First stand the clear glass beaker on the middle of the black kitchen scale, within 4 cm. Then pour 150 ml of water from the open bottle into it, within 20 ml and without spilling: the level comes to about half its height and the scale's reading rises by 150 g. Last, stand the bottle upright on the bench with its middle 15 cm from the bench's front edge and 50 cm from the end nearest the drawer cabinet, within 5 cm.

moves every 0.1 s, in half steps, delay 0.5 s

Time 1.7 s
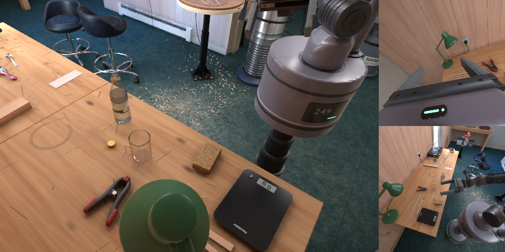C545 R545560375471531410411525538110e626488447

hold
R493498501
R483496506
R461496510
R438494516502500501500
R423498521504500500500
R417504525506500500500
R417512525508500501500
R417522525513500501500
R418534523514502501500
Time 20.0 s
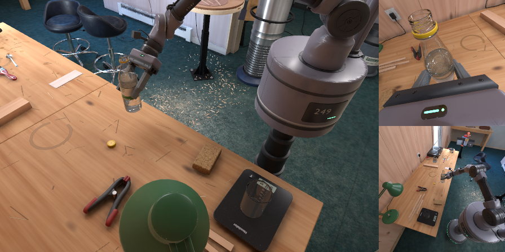C545 R452639416457562434419506558059e540543455

R586504463501476477500
R586502463500474478500
R586500463498474478500
R588500462499474476500
R590500463501474477500
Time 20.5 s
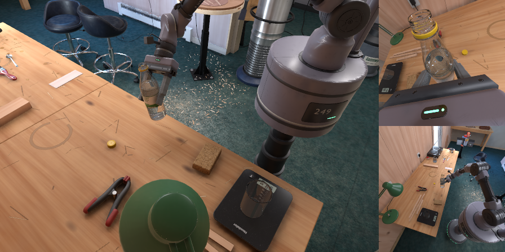C545 R474640406481568429412520542060e542536451

R592500463501472477500
R592500463499472476500
R592500463500474474500
R595500462500474474500
R596500463500472474500
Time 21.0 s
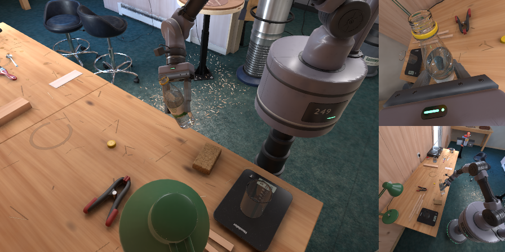C545 R498640395512568428410539521060e543534445

R596498463500472474500
R595498462500472474500
R596498463500472474500
R596496463500472474500
R598496464500472474500
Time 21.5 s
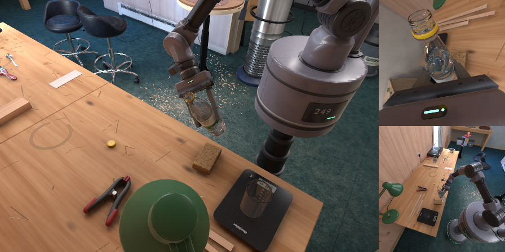C545 R521641386542563434418557502060e543536438

R599496462500472474500
R599498462500474474500
R600498460500476478500
R598500459499480480500
R590506452500486485500
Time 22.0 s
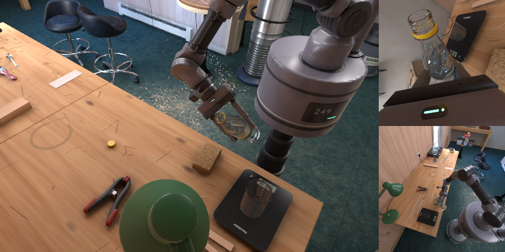C545 R551640374573548451438576481060e543542421

R577518447500488489500
R542530448501492492500
R510536454
R493528469499500497500
R491518486
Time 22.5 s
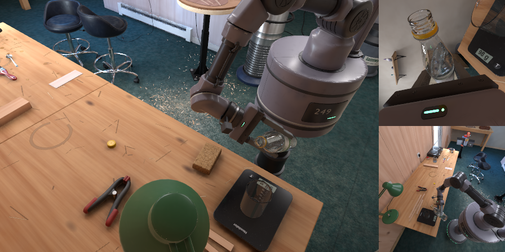C545 R577641362589532468458586470060e549549403

R496508494
hold
hold
hold
hold
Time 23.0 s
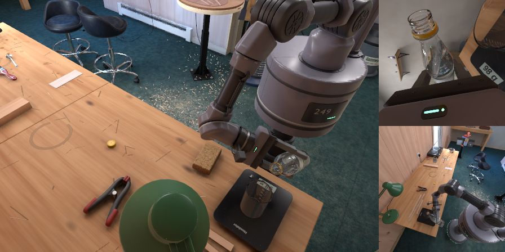C545 R581649352592529472463587468060e551560395

hold
R501508503507500494500
R504514506512500485500
R507512505517500479500
R509504506520500476500
